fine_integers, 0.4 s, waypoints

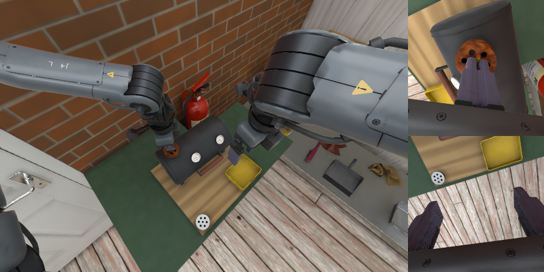R 453 17 404, 1 3 -100, 89 -46 -1, 94. L 420 265 262, 0 0 -100, 80 60 0, 3. Base. Camera 221 30 797, 47 23 -85, 44 -90 0
45253,1712,40364,-26628,-16204,-380,9400,42046,26505,26210,13970,28124,0,279,0,0,0

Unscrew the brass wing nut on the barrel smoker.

45266,1718,40380,-26627,-16204,-384,9400,42060,26507,26297,1361,31371,11,12,-15,3,-1
